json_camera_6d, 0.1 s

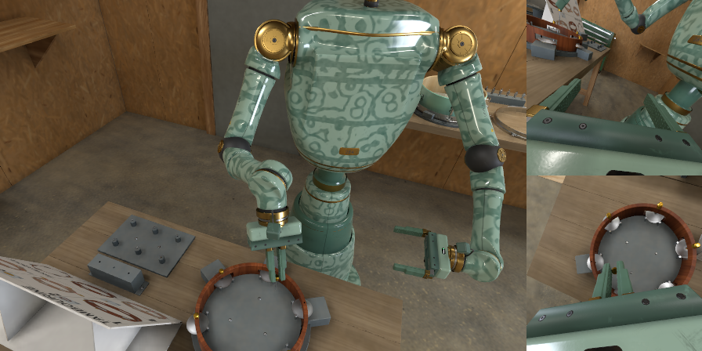R 30 217 715, 7 98 19, -97 11 -20, 11. L 371 198 895, -96 -15 24, 27 -71 65, 110. Base. Camera 1590, 4 -77 -63
{"right": {"position": [0.030, 0.217, 0.715], "rotation": [0.213, 0.169, -0.962, -0.974, 0.110, -0.196], "gripper": 0.011}, "left": {"position": [0.371, 0.198, 0.895], "rotation": [-0.074, -0.685, -0.725, 0.273, -0.713, 0.646], "gripper": 0.110}, "base": [0.000, 0.000, 0.000]}

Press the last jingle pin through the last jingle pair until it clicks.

{"right": {"position": [0.076, 0.227, 0.714], "rotation": [0.283, 0.152, -0.947, -0.951, 0.168, -0.258], "gripper": 0.000}, "left": {"position": [0.371, 0.198, 0.895], "rotation": [-0.073, -0.685, -0.725, 0.273, -0.713, 0.646], "gripper": 0.110}, "base": [0.000, 0.000, 0.000]}
